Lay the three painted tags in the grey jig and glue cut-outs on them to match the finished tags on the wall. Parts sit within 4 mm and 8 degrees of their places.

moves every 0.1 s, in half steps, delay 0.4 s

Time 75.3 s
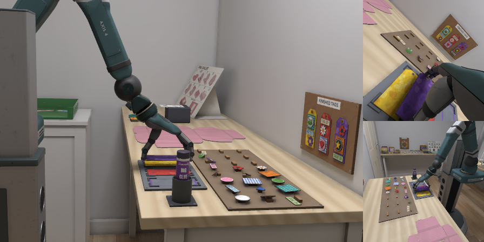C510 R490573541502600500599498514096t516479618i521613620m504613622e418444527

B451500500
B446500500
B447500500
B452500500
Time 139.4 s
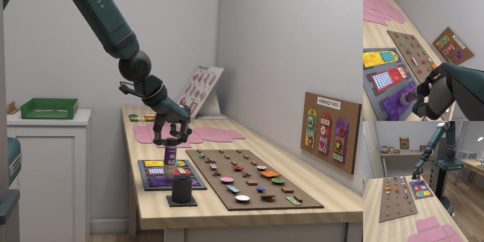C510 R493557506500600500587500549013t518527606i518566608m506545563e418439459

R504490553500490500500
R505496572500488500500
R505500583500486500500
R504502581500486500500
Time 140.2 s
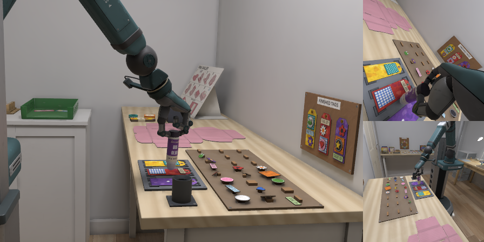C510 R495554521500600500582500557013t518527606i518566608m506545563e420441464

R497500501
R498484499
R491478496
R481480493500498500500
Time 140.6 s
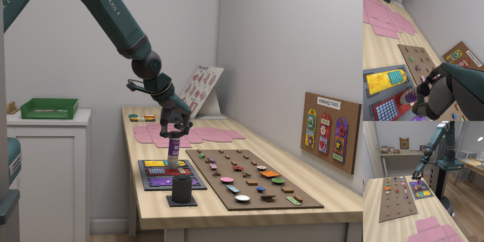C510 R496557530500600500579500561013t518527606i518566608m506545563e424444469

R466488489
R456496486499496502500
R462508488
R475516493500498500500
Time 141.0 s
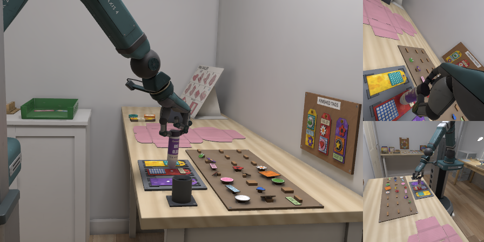C510 R495555530500600501579499561013t518527606i518566608m506545563e422443469

R488520498
R496516500
R500500500
R503484499
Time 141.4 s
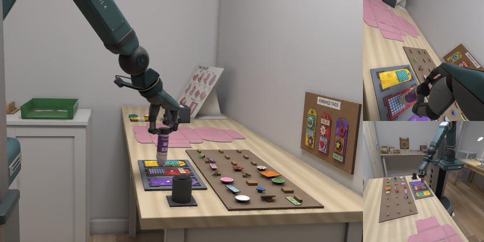C510 R487554527500600500578500563013t518527606i518566608m506545563e417440466

R511480487500504500500
R523484474500508500500
R540490455500514500500
R556496438500518500500
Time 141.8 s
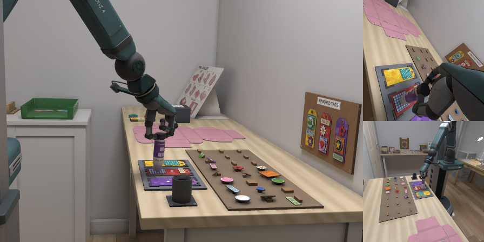C510 R485557527500600500577500563013t518527606i518566608m506545563e418441466

R563500430500520500500
R562502432500518500500
R548510447498514499500
R528520466500508500500
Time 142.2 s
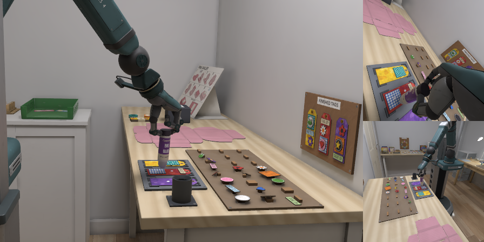C510 R490554521500600501581500559013t518527606i518566608m506545563e418440463

R515520482500504500500
R505516493
R501500496
R501482498
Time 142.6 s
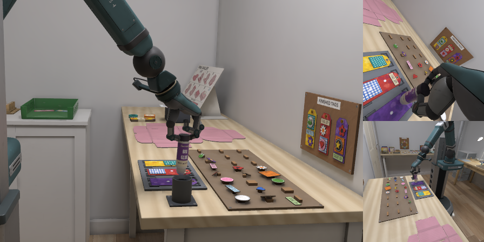C510 R502555508500600500588500547013t518527606i518566608m506545563e422441461

R500474500
R500476500500500500500
R500486500
R500494500
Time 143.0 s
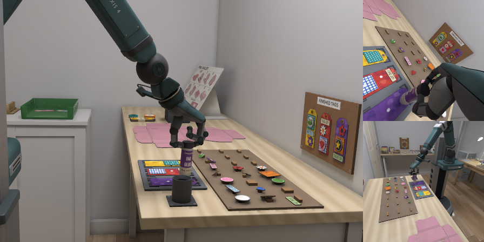C510 R504557506500600500589500546013t518527606i518566608m506545563e425442461

hold
hold
R499490487500502500500
R497478469500506500500
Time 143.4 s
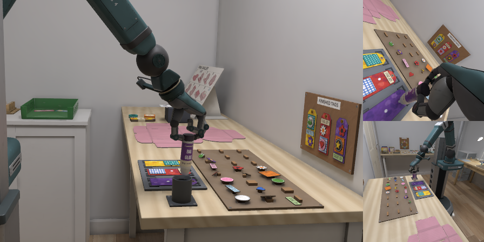C510 R504553506500600500589500546013t518527606i518566608m506545563e422441460

R496462449500510500500
R494452436500512500500
R494452421500516500500
R493460410500518500500
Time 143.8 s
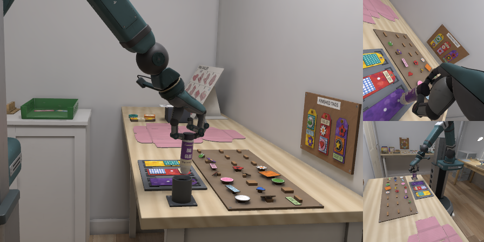C510 R504551504500600500590500545013t518527606i518566608m506545563e421440459

R496476413500518500500
R497498424499516502500
R498526448499512502500
R500546472
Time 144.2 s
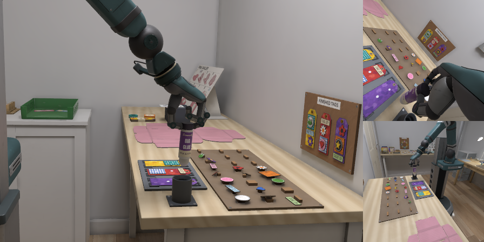C510 R502542490500600501594499535013t518527606i518566608m506545563e412436452

R500556487
R502552494
R501544496
R501532498
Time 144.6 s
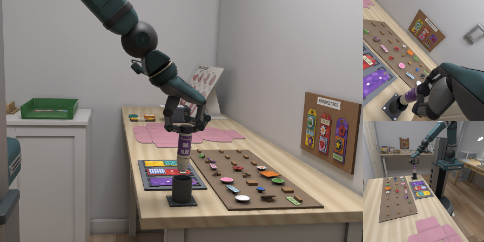C510 R501544477500600501597500525013t518527606i518566608m506545563e408435448

R500520500
R500510500t500505498i501493497
Rt500502499i500497499
Rt500499500i500501500
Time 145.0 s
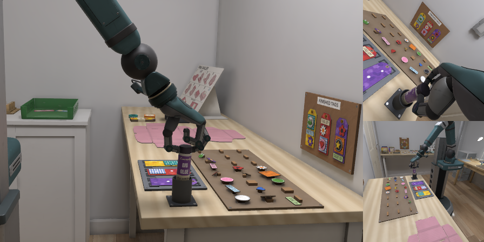C510 R502554475500600500597500525013t518527606i518566608m506545563e416437450

Rt500496501i500503500
Rt499494500i500505500
R500500500500500500500t498491501i499509499m500499505
Rt499494500i499507500m500498507
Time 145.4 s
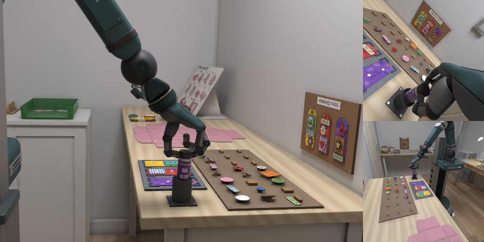C510 R502556475500600500597500525014t518527606i518566608m506545563e418438450

Ri499503500m500498507
Rt500500499m500500506
Rm500501504
Rm500501503
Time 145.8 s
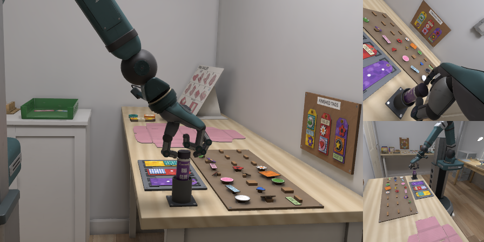C510 R502556475500600500597500525025t516519607i517574607m506544566e418438450

hold
hold
R500492500
R500480500t499495503i499506504
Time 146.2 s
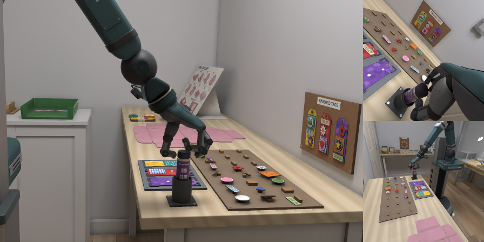C510 R502556475500600500597500525026t516518606i517575608m506543573e418438450

R503466503t499495504
R511460511500498500500i499505503
R532474527500496500500
R554494544500494500500t500499501
R570510558500492500500
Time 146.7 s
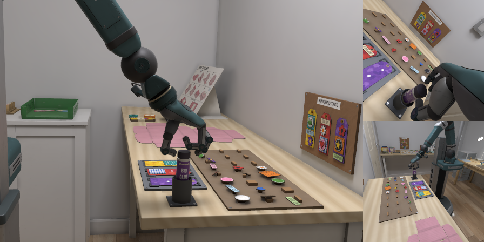C510 R502554475500600500597500525028t516517607i516576609m506544574e416437450

R576518565500490500500
R577526568501492498500
R577534568501492498500
R578536566501494498500
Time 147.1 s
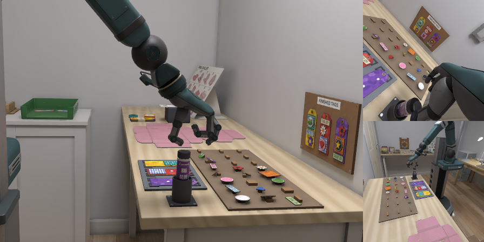C510 R508549481500600500596500527034t515513610i515581612m506544574e418438451

R575538567501494498500
R575538567501494498500
R575538567501494498500
R578538566501496498500
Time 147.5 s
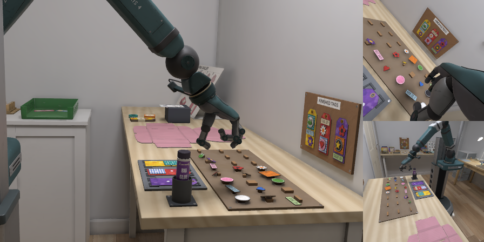C510 R525554495500600500594501534035t515512611i515581612m506544574e434447459

R577538563501496498500
R573538562501496498500
R567534560501496498500
R553526546
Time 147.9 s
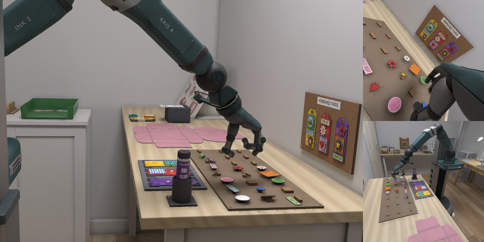C510 R542563509499600500593501538035t515512611i515581612m506544574e448461467

R537518531501498496500
R520510516
hold
hold
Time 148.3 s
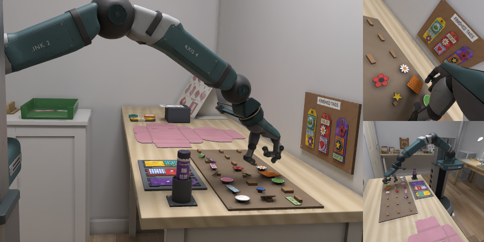C510 R558570522499600499591501541035t515512611i515581612m506544574e460481475

R498498499500500500500
hold
R500500500
R500504500
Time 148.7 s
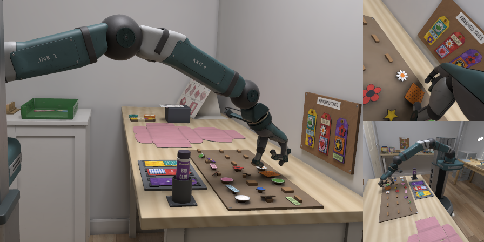C510 R563573527500600500591500542035t515512611i515581612m506544574e463490477

R501516503
R501530503
R499530502
R500522500
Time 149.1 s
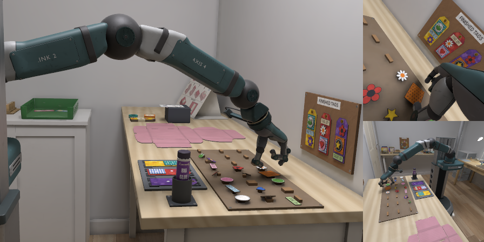C510 R563573527500600500591500542035t515512611i515581612m506544574e463489477

R500514500
R500510500
hold
hold
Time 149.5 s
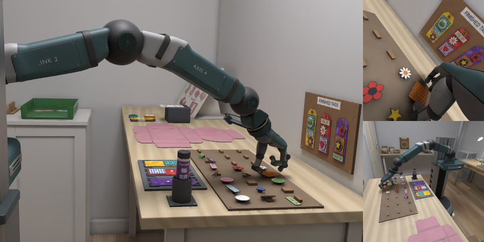C510 R563578527500600500591500542035t515512611i515581612m506544574e464492477

Rt501505496i501495496
hold
Ri501496497
Rt500504498i500497499
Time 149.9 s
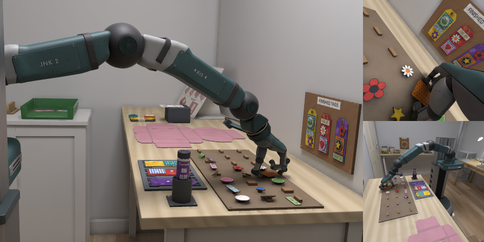C510 R563580527500600500591500542035t515512611i515581612m506544574e464494477

Rt500502499
Rt500503499i500497499m500500498
Rm500500497
Ri500497499m500500497
Rt500502500m500500497
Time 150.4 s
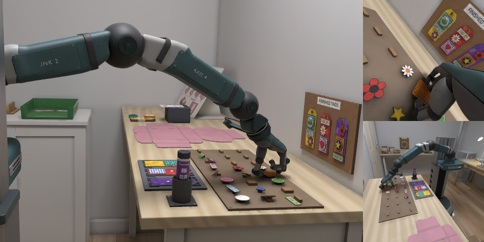C510 R563580527500600500591500542026t516518607i516576608m506544574e464494477

Rm500500497
Rm500500497
R500500500m500500497
R500494500
R500484500
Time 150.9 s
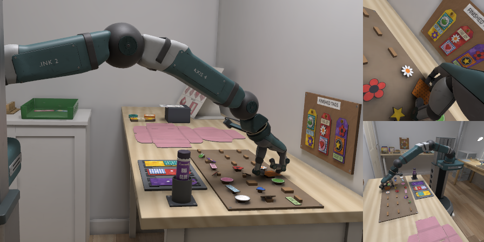C510 R563580527500600500591500542025t516519606i516575607m506544571e464494477

R500468500
R500460500
R498472499
hold
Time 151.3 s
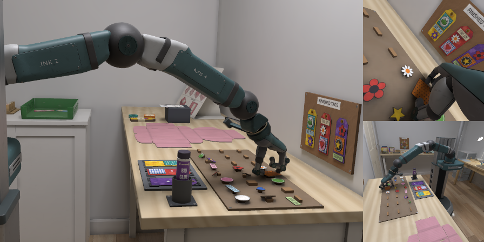C510 R563580527500600500591500542025t516519606i516575607m506544567e464493477

hold
hold
B504500500
B514500500
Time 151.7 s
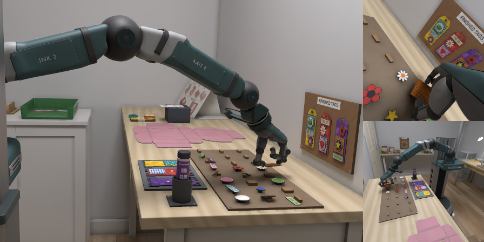C510 R563573527500600500591500542025t516519607i516574607m506544567e463490477

B529500500
B543500500
B552500500
B557500500
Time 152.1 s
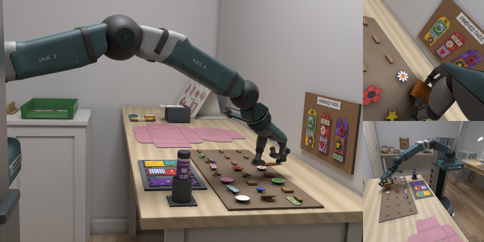C510 R563573528500600500591500542025t516519607i516574607m506544567e463490477

B556500500
B551500500
B542500500
B530500500
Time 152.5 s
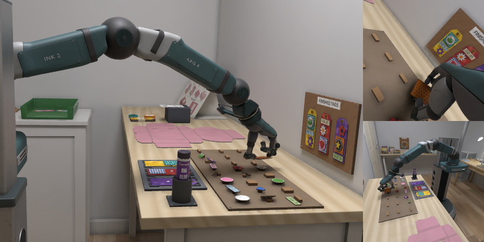C510 R559573547500600500591500542025t516519607i516574607m506544567e459490494

B515500501
hold
hold
hold
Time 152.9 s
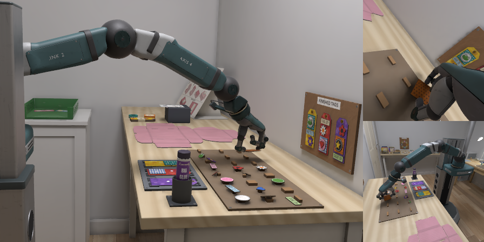C510 R555573568500600500591500542025t516519607i516574607m506544567e455490516

hold
hold
hold
R486500486
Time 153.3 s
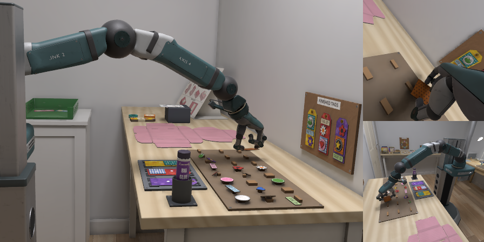C510 R555573570500600500591500542025t516519607i516574607m506544567e455490520

R469500469500502500500
R451498449500504500500
R436500437500506500500
R427502428499506502500
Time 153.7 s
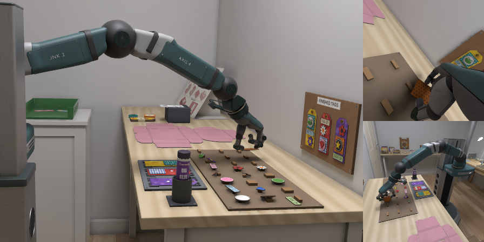C510 R554573570500600500591500542025t516519607i516574607m506544567e455490520

R423500422499508502500
R421500421499508502500
R423502422499508502500
R423502422499508502500
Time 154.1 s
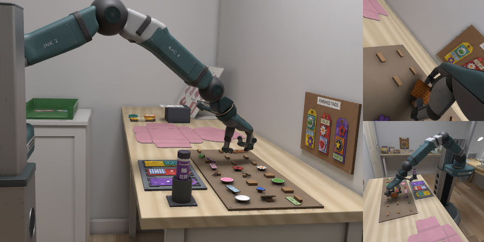C510 R543573558501600500592499539025t516519607i516574607m506544567e450475515

R423502420499510502500
R422502419499510502500
R423502420499510502500
R423502422499512502500
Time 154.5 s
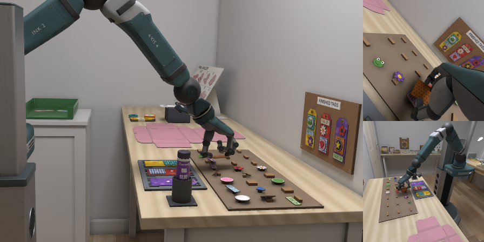C510 R526574541501600501594499533025t516519607i516574607m506544567e441461508

R425502422499512502500
R428502424499512502500
R436502431499512502500
R454508451499510502500
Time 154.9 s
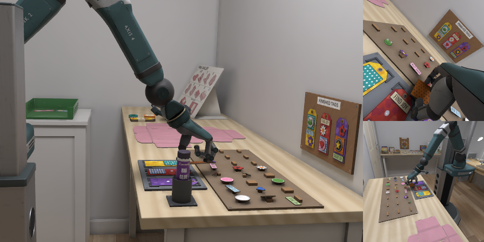C510 R509574524501600501597499526025t516519607i516574607m506544567e432451500

R473516469
R489514483
hold
R501500498500500500500
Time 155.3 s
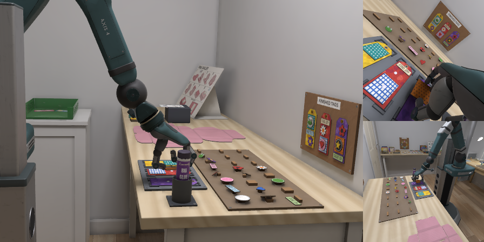C510 R494574510500600501599499517025t516519607i516574607m506544567e425445494

hold
hold
R500506500
R501514498
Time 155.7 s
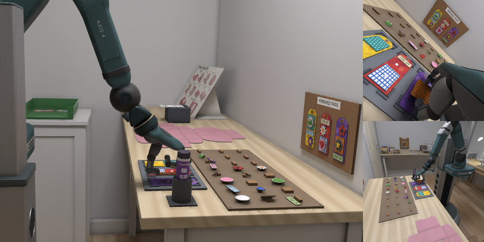C510 R491576507500600500599500515025t516519607i516574607m506544567e425444492

R503518499
R502516501
R500512500
R500508500i500498500
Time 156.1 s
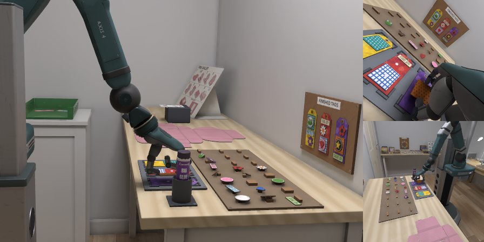C510 R491577507500600500599500515025t516519607i516574607m506544567e425445493

Rt500501500i500499500
R500502500t500499500i500501500
Rt499497501i500503500
Rt499496502i499504501
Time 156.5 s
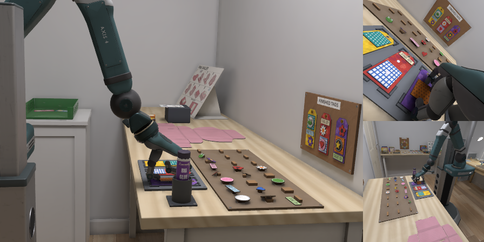C510 R492580507500600500599500515025t516519607i516574607m506544567e428447493

Rm500500503
Rt500498501m500500505
Rm500500505
hold
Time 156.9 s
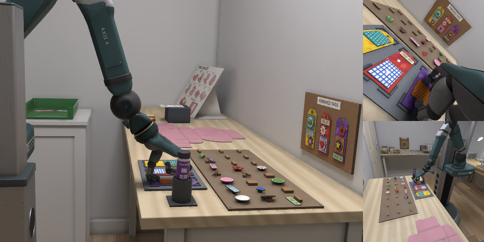C510 R492581507500600500599500515028t516517607i516576607m506544567e429447493

hold
R500494500t501499500
R500484500t501503498i501495499m500500502
R507466505t501504498
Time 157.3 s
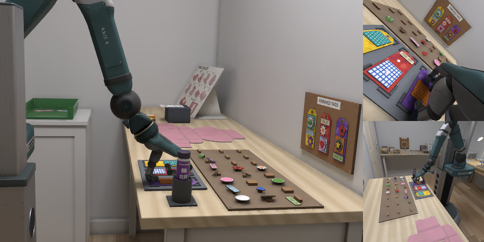C510 R492581507500600500599500515031t515515608i516579608m506544572e429447493

R519456512
R548466525500496500500i500499500
R576484537500494500500t500503499i500498499m500500499
R591496547500494500500t500503500i500498500m500500501
R596500551502494501500t500501500m500500499
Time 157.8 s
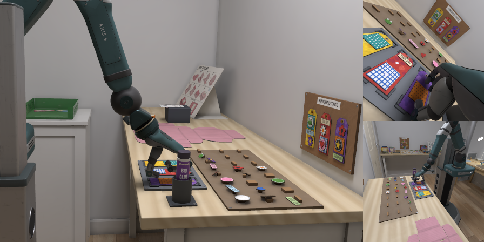C510 R492577507500600500599500515027t516517607i516575608m506544574e426445493

R596500551t500501501m500500501
R596502551501496498500t500501500i500498500m500500499
R597502554501494498500i500501500m500500501
R598500552501496498500i500501500
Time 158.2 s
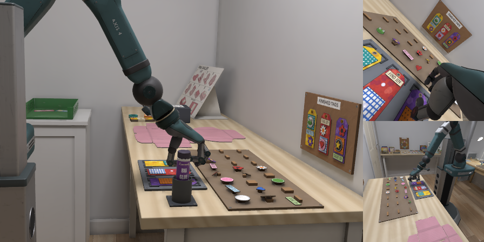C510 R507572514500600500598500519023t516520606i517573607m506544574e429448495

R598500552501496498500
R598502552501496498500
R594502551
R587502546501498498500
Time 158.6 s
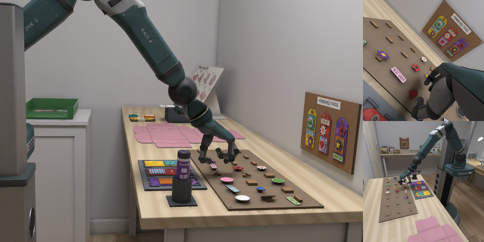C510 R528573525499600501597501523021t516522606i517571607m506544574e440458500

R568500536
R548500527
R525500514501500498500
R507500503501500498500
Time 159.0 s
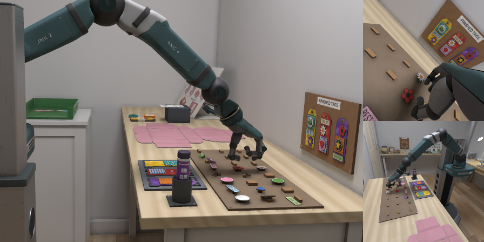C510 R549573537499600501597501525021t516522606i517573607m506544575e451472505

hold
hold
R500516500
R500532500
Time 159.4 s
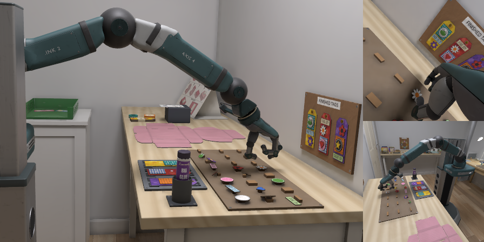C510 R560573542499600501597501526021t516522606i517573607m506544575e457483508

R500532500
R500522500
R500514500
R500510500
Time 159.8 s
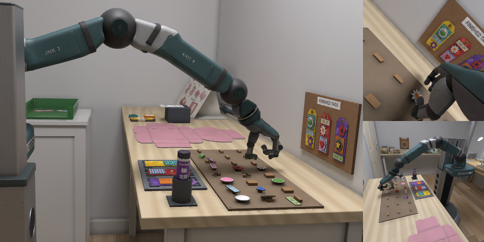C510 R560574542499600502597500526021t516522606i517573607m506544575e457484508

hold
hold
Rt501505500i501495500
hold
